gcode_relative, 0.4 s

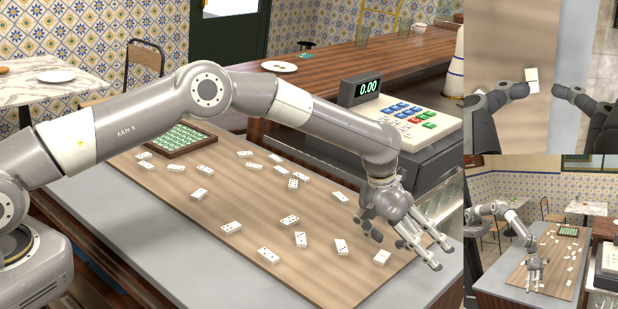R 723 -492 66, 24 -21 -95, -19 -97 17, 31, tips 0 -28 158, 30 124 157, 0 26 160, -30 124 157. Base. Camera -306 -677 738, 76 47 -44, 55 -83 7

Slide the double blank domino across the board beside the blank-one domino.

G91 G1 X-2.5 Y-13.2 Z-10.2 A0.0 B0.0 C0.0 S31.4
